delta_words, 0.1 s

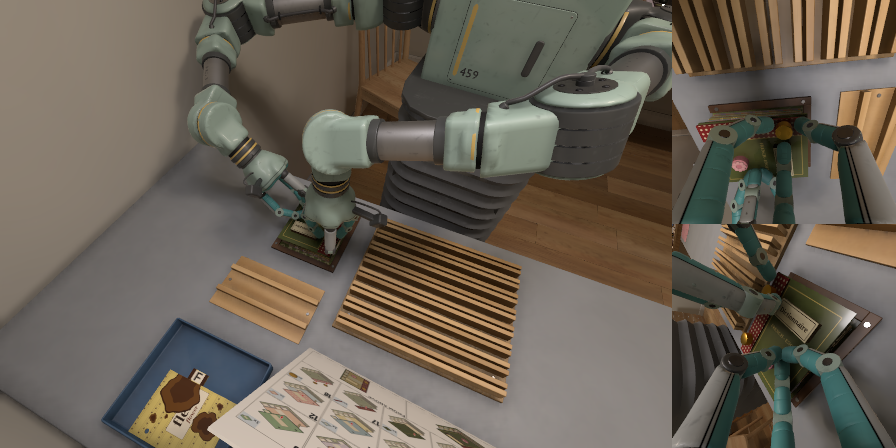R -54 540 426, 68 67 -31, -61 75 27, 0, tips 0 -10 146, 6 1 145, -7 1 144. L -1 530 351, 0 100 0, 1 0 -100, 28, tips 0 22 147, 19 -11 147, -19 -11 146. Base. Camera 588, 2 81 59, 100 -2 0

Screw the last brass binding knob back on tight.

R down 2 away 1 tipaway 0t500503498i497501500m503503500 L down 1 ccw 21 open 1t500500500i500499500m500500500 B500500500
